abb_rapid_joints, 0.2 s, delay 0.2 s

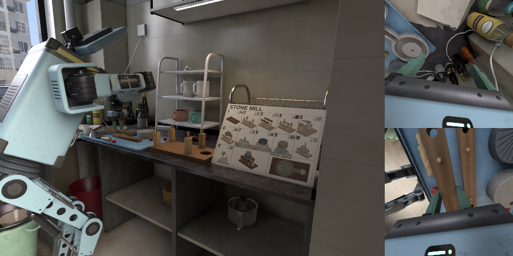R joints 125 -7 -105 91 -86 73 -2, 398 116 74, 1 1 -100, 99 14 1, 35. L joints 131 89 -79 110 82 -92 -20, 462 530 280, 39 14 -91, 57 74 36, 110. Torso joints 372. Base. Camera -278 -1169 363, 71 68 -19, 70 -72 1
T_ROB_R: MoveAbsJ [124.7,-6.8,-105.4,90.7,-85.6,73.4,-2.0], vmax, fine, tool0;
T_ROB_R: g_MoveTo 35.1;
T_ROB_L: MoveAbsJ [130.6,88.7,-78.7,110.1,81.9,-92.0,-20.2], vmax, fine, tool0;
T_ROB_L: g_MoveTo 110.0;
Set_torso [372.5];
Set_base [0.0,0.0,0.0];

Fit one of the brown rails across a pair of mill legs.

T_ROB_R: MoveAbsJ [130.4,7.1,-102.4,101.8,-81.8,76.6,-5.6], vmax, fine, tool0;
T_ROB_R: g_MoveTo 25.1;
T_ROB_L: MoveAbsJ [130.3,88.8,-79.0,110.2,81.8,-91.6,-20.1], vmax, fine, tool0;
Set_torso [374.7];
